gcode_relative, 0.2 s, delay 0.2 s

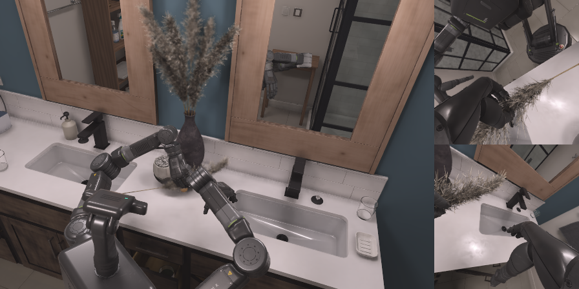R 485 36 259, 0 0 -100, 100 0 0, 96, tips 15 -12 123, 21 106 124, 4 106 125, -13 107 122, -28 104 102. L 482 236 235, 47 -9 -88, 62 74 26, 18, tips 15 -28 124, 20 -61 125, 4 -60 126, -13 -58 122, -28 -57 109. Camera -159 -585 1182, 57 57 -58, 73 -68 6

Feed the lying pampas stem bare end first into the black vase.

T2 G91 G1 X-6.4 Y8.3 Z44.2 A-2.4 B-7.2 C2.7 S2.9
